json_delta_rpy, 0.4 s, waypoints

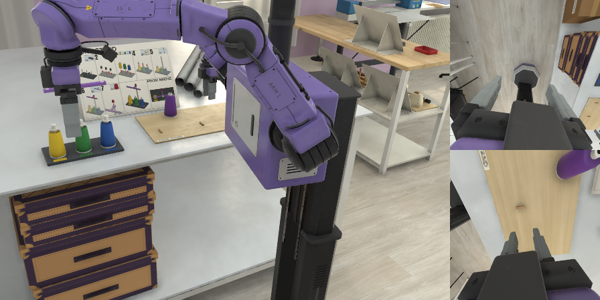R 39 -632 1012, 0 0 -100, 20 -98 0, 33. L 555 114 1288, 0 0 -100, 0 -100 0, 94. Base. Camera 532 1013 1689, -29 -83 -48, -95 31 4

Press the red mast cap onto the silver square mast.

{"right": {"position": {"x": -104.6, "y": -14.8, "z": -46.4}, "rotation": {"roll": 0.1, "pitch": 0.0, "yaw": -18.7}}, "left": {"position": {"x": -0.2, "y": -0.1, "z": -0.1}}}
